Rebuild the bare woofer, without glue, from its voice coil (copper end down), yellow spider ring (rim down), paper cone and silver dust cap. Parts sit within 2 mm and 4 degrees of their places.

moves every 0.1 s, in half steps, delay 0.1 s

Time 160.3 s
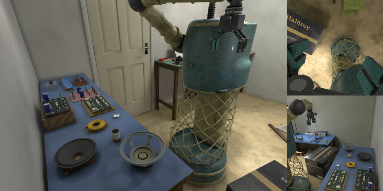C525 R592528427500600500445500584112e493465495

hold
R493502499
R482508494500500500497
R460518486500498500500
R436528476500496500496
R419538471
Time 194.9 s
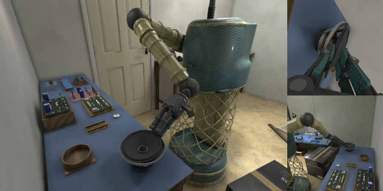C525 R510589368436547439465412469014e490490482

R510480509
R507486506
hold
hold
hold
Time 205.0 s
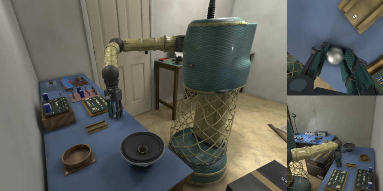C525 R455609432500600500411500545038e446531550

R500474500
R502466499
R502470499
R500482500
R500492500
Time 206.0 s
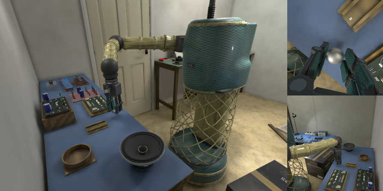C525 R455599431500600500411500545038e446526551

R522424459
R533442432e515476436
R543468411e521492409
R548492400
R550498400
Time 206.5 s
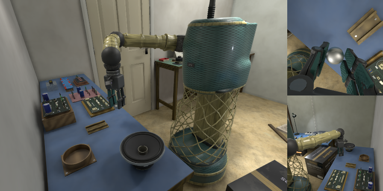C525 R463585415500600500410500545038e449519537

R550500400
R550500400
R549502398
R549502398
R550500400
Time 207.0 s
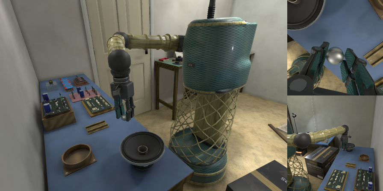C525 R476585388500600501411500545038e460519510

R552500399
R550500400
R547502403
R541506414
R533510432
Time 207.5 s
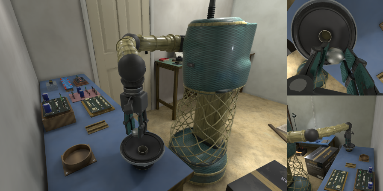C525 R490586361501600501411500545038e478522483

R521512457
R509514479
hold
hold
R500500500
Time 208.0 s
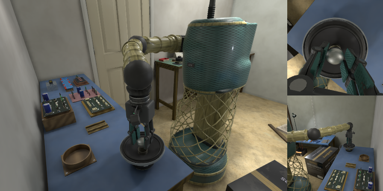C525 R494588353500600500411500545038e488524473

hold
hold
R500508500
R501518502
R501526502
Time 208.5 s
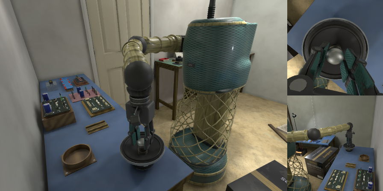C525 R494590353500600500411500545038e488525473

R500528500
R500522500
R502514499
R500508500
R500506500
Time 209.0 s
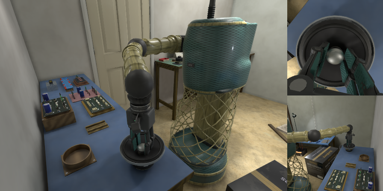C525 R494595353500600500411500545038e488528473

hold
hold
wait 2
R500500500500500500505
hold
hold
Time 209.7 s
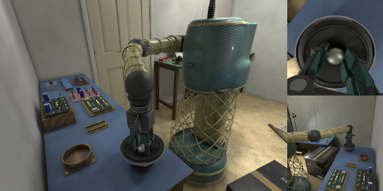C525 R494596353500600500411500545039e488528473

hold
R501498502
R501488502
R500476500500500500506
R500454500
R500436500500500500518
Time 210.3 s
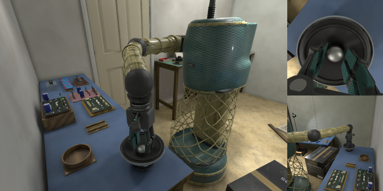C525 R494594353500600500411500545046e488527474

R500428500
R501430502500500500519
R500448500
R500466500
hold
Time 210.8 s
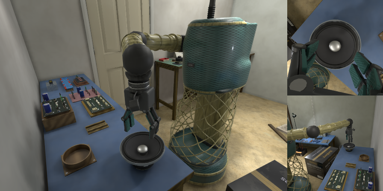C525 R494576353500600499411500545080e488518474

R500496500
hold
hold
hold
hold
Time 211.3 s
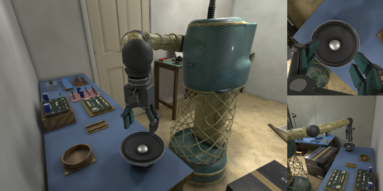C525 R494575354500600500411500545080e488517474

hold
hold
hold
hold
hold
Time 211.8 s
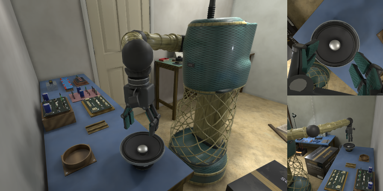C525 R494575353500600500411500545080e488517474

done
